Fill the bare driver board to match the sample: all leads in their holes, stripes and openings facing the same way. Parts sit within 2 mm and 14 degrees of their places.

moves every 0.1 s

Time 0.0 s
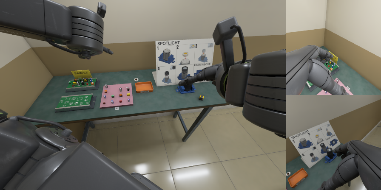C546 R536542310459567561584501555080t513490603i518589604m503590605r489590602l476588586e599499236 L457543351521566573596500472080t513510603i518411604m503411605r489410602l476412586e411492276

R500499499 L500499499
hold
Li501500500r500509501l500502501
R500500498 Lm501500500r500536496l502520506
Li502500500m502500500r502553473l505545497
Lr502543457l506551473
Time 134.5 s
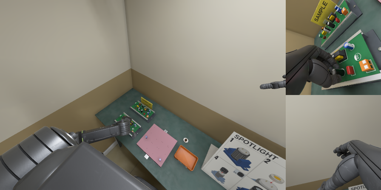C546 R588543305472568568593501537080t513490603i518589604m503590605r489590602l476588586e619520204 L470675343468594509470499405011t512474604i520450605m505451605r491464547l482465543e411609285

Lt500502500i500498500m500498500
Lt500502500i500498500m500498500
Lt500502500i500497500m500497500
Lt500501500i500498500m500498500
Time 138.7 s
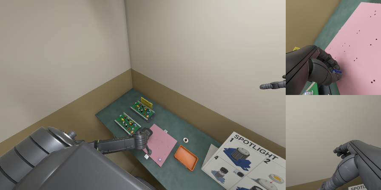C546 R588543305472568568593501537080t513490603i518589604m503590605r489590602l476588586e619520204 L506678323484598513436500423005t514470604i520453606m505452606r492466552l483467547e426619282

L497474501500504500500r500500498l500500498
L495477502500509500500
L490485504500517500500t499490497i499504499m500507497r500500498l500500498
L486492507499524501500r500500498
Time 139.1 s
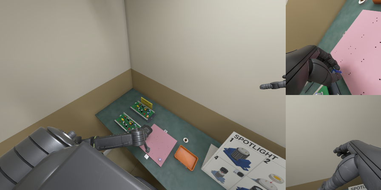C546 R588543305472568568593501537080t513490603i518589604m503590605r489590602l476588586e619520204 L505671324485598514430500429005t514470604i520453605m505452606r492466550l482467545e421615286

L482497510499532501500t499491497r500500498
L479499512499538501500t499489496r500499498l500499499
L477500513499542501500t500488496i499505498m500508497
L475499513499544501500t500487496
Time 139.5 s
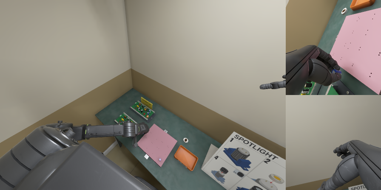C546 R588543305472568568593501537080t513490603i518589604m503590605r489590602l476588586e619520204 L499670327490598519407498462005t513470604i519454605m505452606r492466548l482466544e412603297

L474499513499545501500m500508496r499499499l500499499
L473499514499545501500
L473499516499543501500
L474499517500541501500
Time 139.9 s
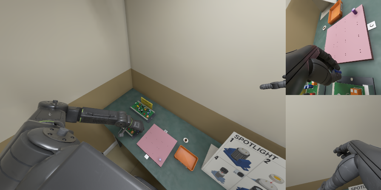C546 R588543305472568568593501537080t513490603i518589604m503590605r489590602l476588586e619520203 L491670331498598521401496513005t513470605i519454605m505452606r491465547l482465543e409586310

L477498516500539501500
L481498513500536500500
L485500510500531499500
L489505506500524499500
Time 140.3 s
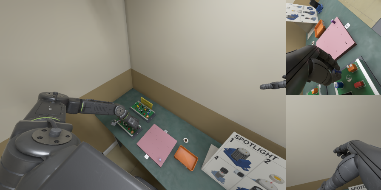C546 R588543305472568568593501537080t513490603i518589604m503590605r489590602l476588586e619520203 L484670336506598520415495552004t513470605i519454605m505452606r491465547l482465543e411581314

L492509503500516500500
L495510502t499489496i500504498r500499500
L498508501t499491497i500502499m499507497
hold
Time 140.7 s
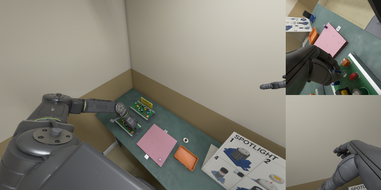C546 R588543305472568568593501537080t513490603i518589604m503590605r489590602l476588586e619520203 L482673337509598519423495564005t513470604i520454605m505452606r491464547l482465543e413584314

L500501499
hold
hold
L498501499499500501500
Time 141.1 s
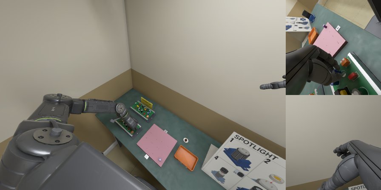C546 R588543305472568568593501537080t513490603i518589604m503590605r489590602l476588586e619520203 L482674337509598519423495564005t513470604i520454605m505452606r491464547l482465543e413584315

L497503499498500502500
L498504499
L499504499498500501500
L499504499
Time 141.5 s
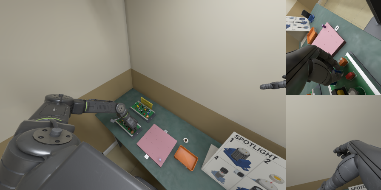C546 R588543305472568568593501537080t513490603i518589604m503590605r489590602l476588586e619520203 L482675337507598517423495564005t513470604i520454605m505452606r491464547l482465543e414585315

L500503499
L500502499
hold
hold
hold
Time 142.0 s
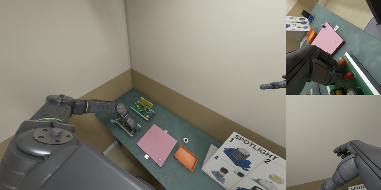C546 R588543305472568568593501537080t513490603i518589604m503590605r489590602l476588586e619520203 L482676337507598516423495564005t513470604i520454605m505452606r491464547l482465543e414586315

L500500499
L500501499t499493498m500505498
Lt500498499i500501500m500502499
Lt500501500i500499500m500499500
Lt500501500i500498500
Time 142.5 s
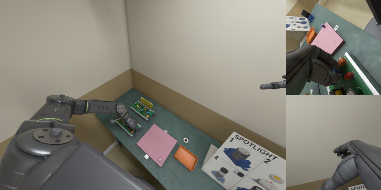C546 R588543305472568568593501537080t513490603i518589604m503590605r489590602l476588586e619520203 L482676337507598516423495564007t513472605i520453605m504451606r491464547l482465543e414586315

Lt500501500i500497500m500498500
Lt500502500i500497500m500497500
Lt500504500i500497500m500496500
Lt500503500i500497500m500496500r500500501l500500501
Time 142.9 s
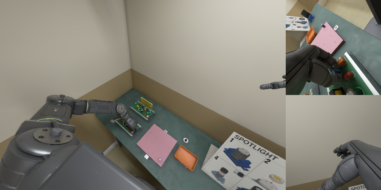C546 R588543305472568568593501537080t513490603i518589604m503590605r489590602l476588586e619520203 L482676337507598516423495564012t513474605i520450605m505448606r491464547l482465543e414586315

Lt500501500m500498500l500501502
Li500498501r500502505l501502503
L499499499r500501503l501501504
Lt499500500i500499500m501500499r500502504
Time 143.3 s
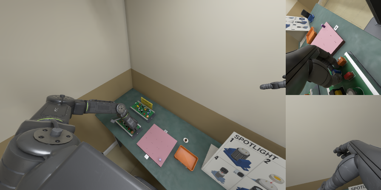C546 R588543305472568568593501537080t513490603i518589604m503590605r489590602l476588586e619520203 L482676337507598516423495564016t513475605i520447606m505446606r491465551l482467547e414586315

L499498499r500502503l500500502
L500494499r500501503
L500489499l500500501
L500478499l500500501e493485503
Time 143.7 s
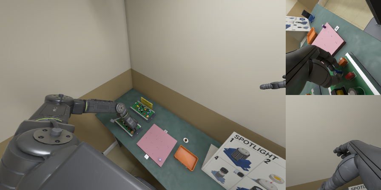C546 R588543305472568568593501537080t513490603i518589604m503590605r489590602l476588586e619520203 L482674337507598516423495564016t512475605i520447605m505446605r492467554l482467548e414585315

L500468498t500503500i500497500m500497500r500499501l500500501
L498459495501500498500t500508500i500491500m500492500l500500501
L496457489502500496500t500513500i500486500m500487500l500500501
L492461480504500493500t500516500i500483500m500484500
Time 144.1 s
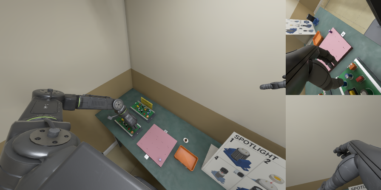C546 R588543305472568568593501537080t513490603i518589604m503590605r489590602l476588586e619520203 L481663336509598518423496564031t512482605i520438605m506438605r492466555l482467549e408577314

L489469473506500491500t500518500i500483500m500483500
L488481472506500491500t500518500i500483500m500483500
L489491475505500492500t500513499i499490500m500488500
L493497484i500494500
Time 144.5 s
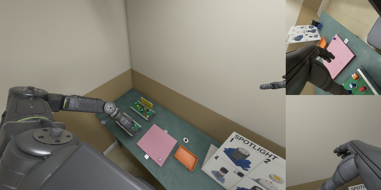C546 R588543305472568568593501537080t513490603i518589604m503590605r489590602l476588586e619520204 L478655327519595525423499563075t512505605i520417605m506416605r492466555l482467550e400569309

L497499492501501497500
hold
hold
hold
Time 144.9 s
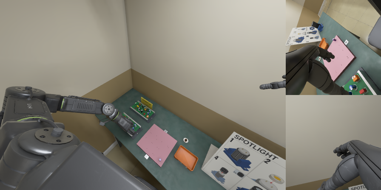C546 R588543305472568568593501537080t513490603i518589604m503590605r489590602l476588586e619520203 L477655326521595525423500564078t512506604i520415605m506415605r492466555l482467550e399568308

hold
hold
hold
hold
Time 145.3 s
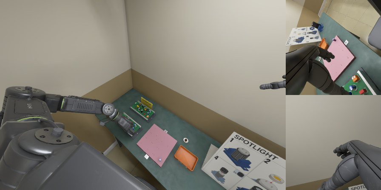C546 R588543305472568568593501537080t513490603i518589604m503590605r489590602l476588586e619520203 L478655326521595525423500564078t512506604i520415606m506415605r492466555l482467550e399568308

hold
hold
hold
hold
